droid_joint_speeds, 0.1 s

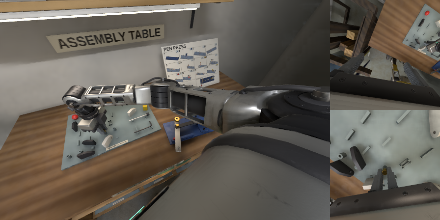R joints 66 3 -75 62 -117 90 8, 502 10 891, 0 0 -100, 74 -67 0, 12. L joints -26 134 36 81 128 -97 17, 437 362 1250, 0 0 -100, 0 -100 0, 110. Torso joints 472. Base. Head -38 48. Camera 102 -49 1344, 53 -41 -74, -62 -79 0

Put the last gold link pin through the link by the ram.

[0.06, 0.02, 0.03, 0.08, 0.04, 0.09, 0.04, 1.00, 0.00, 0.00, 0.00, 0.00, 0.00, 0.00, 0.00, 0.00, 0.001, 0.000, 0.000, 0.00, 0.00, 0.00]
